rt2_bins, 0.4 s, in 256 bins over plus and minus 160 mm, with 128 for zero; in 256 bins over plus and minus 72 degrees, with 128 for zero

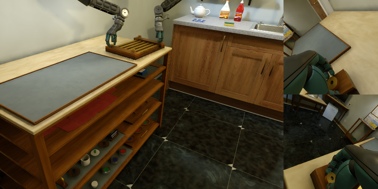R 85 -244 881, 1 -2 -100, -82 57 -1, 19, tips 7 29 123, 23 59 124, 7 68 125, -10 41 58. L 164 139 882, 0 -1 -100, 32 -95 0, 38, tips 15 -20 124, 24 -73 125, 6 -73 125, -10 -40 66. Base. Camera -1090 826 1295, 68 -53 -50, -59 -80 5

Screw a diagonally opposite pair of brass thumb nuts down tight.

0 128 128 128 128 128 106 255 131 130 127 128 128 128 128 128 127 128 128 128 128 128 128 128 128 128 155 128 128 128 128 128 128 128 128 128 128 128 128 128 128 128
